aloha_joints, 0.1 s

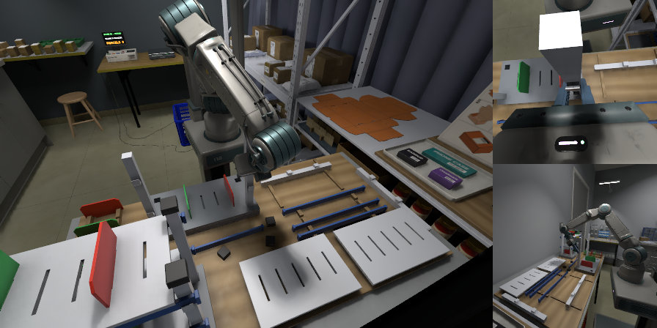R joints 37 39 41 94 -16 96 -163, 455 -61 1013, -63 7 -77, 11 99 0, 20. Torso joints 513. Base. Camera 881 -272 1420, -70 33 -63, 44 90 -1
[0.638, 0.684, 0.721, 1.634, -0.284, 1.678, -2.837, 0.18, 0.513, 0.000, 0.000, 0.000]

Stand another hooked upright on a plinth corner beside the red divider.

[0.637, 0.685, 0.720, 1.633, -0.284, 1.679, -2.837, 0.00, 0.513, 0.000, 0.000, 0.000]
